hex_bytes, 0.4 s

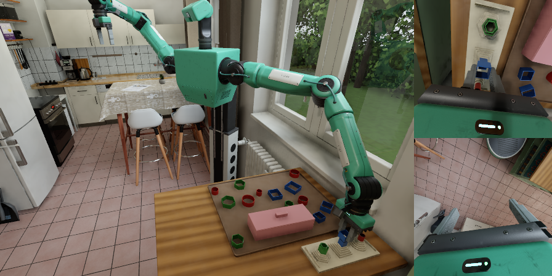R -554 48 1289, 0 100 0, 75 0 -66, 110. L 478 660 523, 1 100 0, -25 0 97, 27. Base. Camera 757, -1 45 89, 100 2 0

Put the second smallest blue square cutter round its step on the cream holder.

8008008008008008000007E78048EE800800800CE8800800800
